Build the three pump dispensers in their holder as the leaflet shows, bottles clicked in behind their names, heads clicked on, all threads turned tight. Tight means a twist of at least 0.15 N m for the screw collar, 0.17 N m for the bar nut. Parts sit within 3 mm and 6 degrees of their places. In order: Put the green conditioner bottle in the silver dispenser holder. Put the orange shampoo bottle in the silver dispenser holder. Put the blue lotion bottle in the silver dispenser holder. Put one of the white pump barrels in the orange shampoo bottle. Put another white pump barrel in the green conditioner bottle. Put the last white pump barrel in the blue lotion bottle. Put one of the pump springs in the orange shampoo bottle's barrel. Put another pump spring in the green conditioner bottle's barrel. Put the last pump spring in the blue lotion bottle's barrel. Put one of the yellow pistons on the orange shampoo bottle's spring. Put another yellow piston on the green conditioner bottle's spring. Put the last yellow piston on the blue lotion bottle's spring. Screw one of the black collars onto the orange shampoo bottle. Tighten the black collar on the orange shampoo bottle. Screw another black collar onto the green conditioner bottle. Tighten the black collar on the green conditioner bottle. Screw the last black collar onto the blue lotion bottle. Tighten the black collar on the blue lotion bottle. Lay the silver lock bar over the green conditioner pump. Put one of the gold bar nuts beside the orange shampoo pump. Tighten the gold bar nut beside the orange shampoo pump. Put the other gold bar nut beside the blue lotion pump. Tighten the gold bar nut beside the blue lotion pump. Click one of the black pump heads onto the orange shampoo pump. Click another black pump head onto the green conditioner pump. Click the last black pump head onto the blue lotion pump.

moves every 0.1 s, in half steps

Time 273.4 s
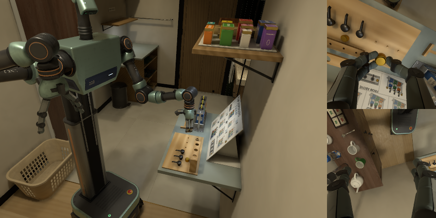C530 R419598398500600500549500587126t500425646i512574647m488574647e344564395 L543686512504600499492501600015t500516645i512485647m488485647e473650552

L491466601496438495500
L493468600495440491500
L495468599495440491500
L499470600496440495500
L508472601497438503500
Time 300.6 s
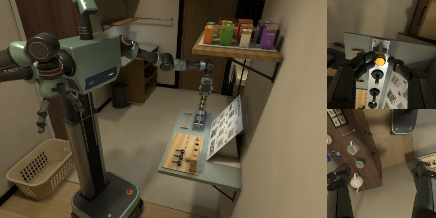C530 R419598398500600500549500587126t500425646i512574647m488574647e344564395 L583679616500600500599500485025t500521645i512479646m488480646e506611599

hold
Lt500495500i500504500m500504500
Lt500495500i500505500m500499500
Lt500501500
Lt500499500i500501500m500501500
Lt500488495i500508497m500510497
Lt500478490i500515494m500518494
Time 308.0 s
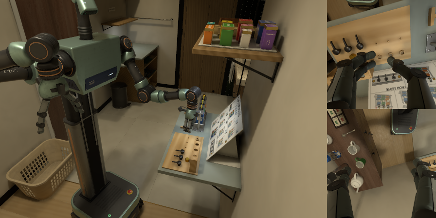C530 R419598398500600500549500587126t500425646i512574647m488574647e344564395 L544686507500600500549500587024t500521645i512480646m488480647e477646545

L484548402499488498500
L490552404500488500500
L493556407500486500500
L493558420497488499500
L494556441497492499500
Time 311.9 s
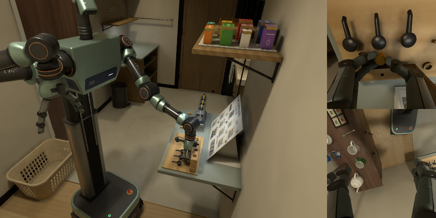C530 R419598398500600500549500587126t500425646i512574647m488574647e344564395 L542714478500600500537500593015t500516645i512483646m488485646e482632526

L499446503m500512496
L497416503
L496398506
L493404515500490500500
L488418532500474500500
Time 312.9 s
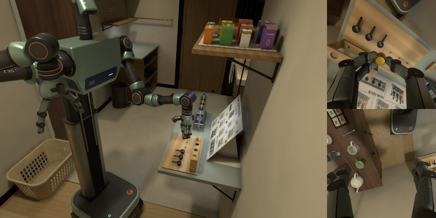C530 R419598398500600500549500587126t500425646i512574647m488574647e343564395 L536684495500600501465499594015t500516645i512483646m488486647e470645534

L502486571502406499500
L510486571499408498500
L517488566496414495500
L520488563494416494500
L524488562496416495500
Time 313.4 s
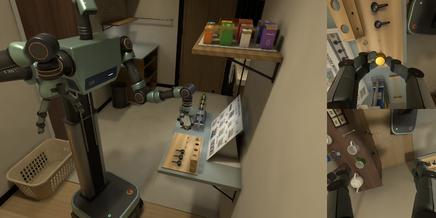C530 R419598398500600500549500587126t500425646i512574647m488574647e344564395 L539681512504600499408504540015t500516645i512483646m488486647e472650548

L525488559494416496500
L529486558494416494500
L531486559494416494500
L534486560495414498500
L535488558497412503500
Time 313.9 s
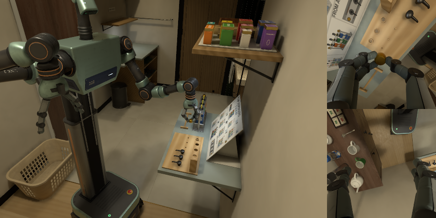C530 R419598398500600500549500587126t500425646i512574647m488574647e344564395 L548678527508600499407507465015t500516645i512483646m488486647e478650562

L537486557498412507500
L537486557498414507500
L537486557499414504500
L535488558499412503500
L537486557501412502500
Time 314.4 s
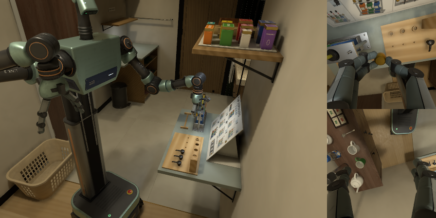C530 R419598398500600500549500587126t500425646i512574647m488574647e344564395 L557675541502600502458503409015t500516645i512483646m488486647e488643573

L537486557501412504500
L536486555501412504500
L536486553503416501500
L534486554502418499500
L525488542501436497500
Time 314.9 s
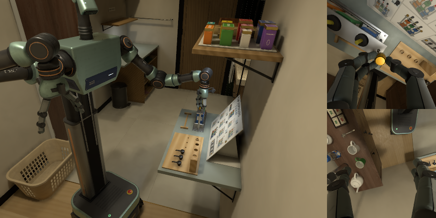C530 R419598398500600500549500587126t500425646i512574647m488574647e344564395 L567672555498600503532504405015t500516645i512483646m488486647e496635579

L510494522501468497500
hold
L498498501500500500500
L497498499
hold
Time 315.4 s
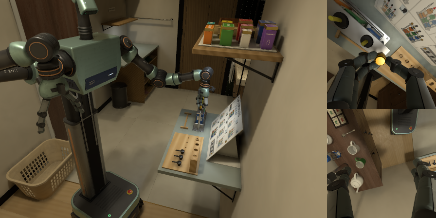C530 R419598398500600500549500587126t500425646i512574647m488574647e344564395 L568672556498600503539504408015t500516645i512483646m488486647e496634581

hold
hold
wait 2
L496518501495500498500
L496536501492500496500
L497538503
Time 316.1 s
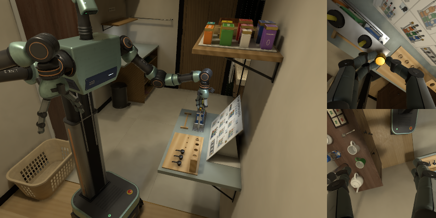C530 R419598398500600500549500587126t500425646i512574647m488574647e344564395 L567676556500600501539501408015t500516645i512483646m488486647e495636582

L497528503497508499500
L498512501500544500500
L499500503500584500500
L499500503500606500500
L499500503500612500500
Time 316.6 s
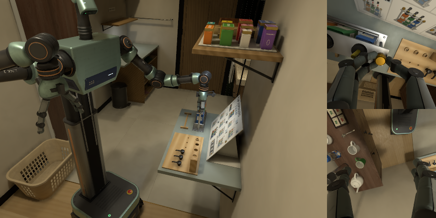C530 R419598398500600500549500587126t500425646i512574647m488574647e344564395 L567679556500600500501500400015t500516645i512484646m488486647e494636583

L499500503500614500500
L499500503500614500500
L499500503500610500500
L499500503500610500500
L499500503498612501500
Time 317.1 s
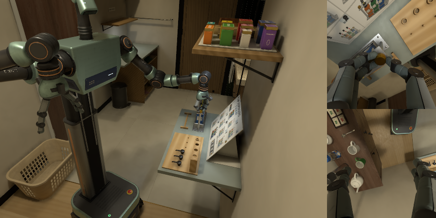C530 R419598398500600500549500587126t500425646i512574647m488574647e344564395 L567679557500600501411500454015t500516645i512484646m488486647e493637583

L499500503498614501500
L499500503500612500500
L501500502500610500500
L501500502500612500500
L501500502498612501500
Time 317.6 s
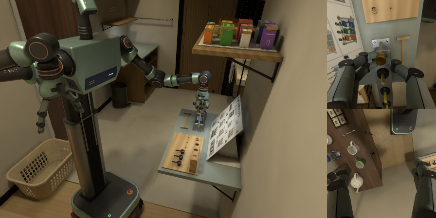C530 R419598398500600500549500587126t500425646i512574647m488574647e344564395 L567679557500600500413500550015t500516645i512484646m488486647e493636584

L501500502500612500500
L501500502500612500500
L500500500500612500500
L500500500500612500500
L500502500500612500500
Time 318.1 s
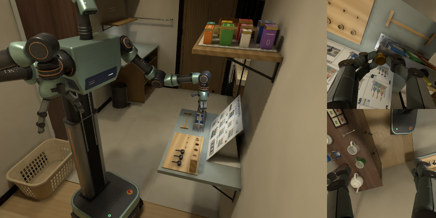C530 R419598398500600500549500587126t500425646i512574647m488574647e344564395 L568679557500600500486500599015t500516645i512484646m488486646e494636584

L500502500500610500500
L498500501500612500500
L498500501500610500500
L498502501502612499500
L498502501502612499500
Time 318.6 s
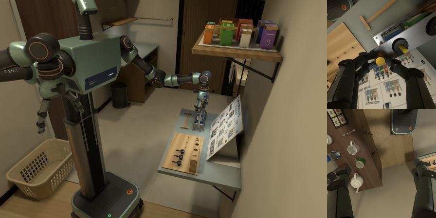C530 R419598398500600500549500587126t500425646i512574647m488574647e344564395 L568679557500600500582500557015t500516645i512483646m488486646e494636583

L498500501500610500500
L498502501500602500500
L499502503500568500500
hold
hold
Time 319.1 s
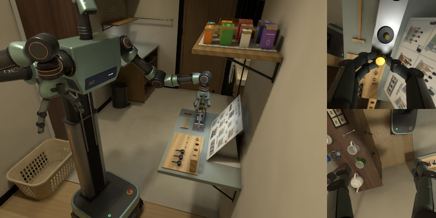C530 R419598398500600500549500587126t500425646i512574647m488574647e344564395 L568679557500600499600500492015t500516645i512484646m488486646e494636583

L499500503502500499500
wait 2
L499502504t500490496i500508497m500509496
Lt500496499i500503499m500503499
Lt500501500i500499500m500499500
Lt500502500i500498500m500498500
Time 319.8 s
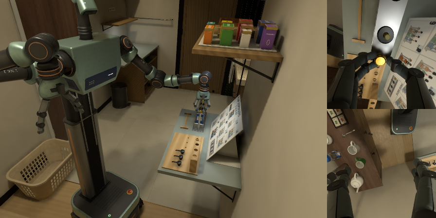C530 R419598398500600500549500587126t500425646i512574647m488574647e344564395 L568679557500600500600500491016t500517645i512483646m488485646e494636582

Lt500503500i500497500m500497500
hold
hold
Li500501500m500499500
L498496501500492500500
L499496503500456500500
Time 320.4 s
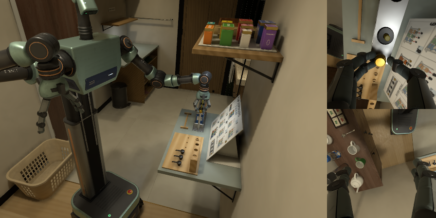C530 R419598398500600500549500587126t500425646i512574647m488574647e344564395 L568679557500600500600500494022t500520645i512481646m488481647e494636582

L499496503498414501500
L497496503498394501500t500501500i500499500m500498500
L497496503500388500500
L497496503500388500500m500499500
L497498503500388500500
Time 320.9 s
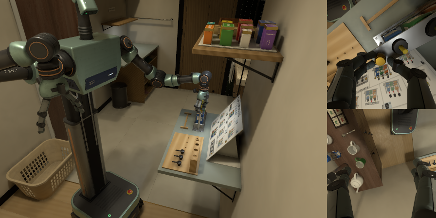C530 R419598398500600500549500587126t500425646i512574647m488574647e344564395 L568679557500600500568500573024t500521645i512480646m488480647e494636583

L497498503500386500500i500499501
L496498501500386500500
L496498501500388500500t500501500
L496498501500388500500
L496498501500388500500
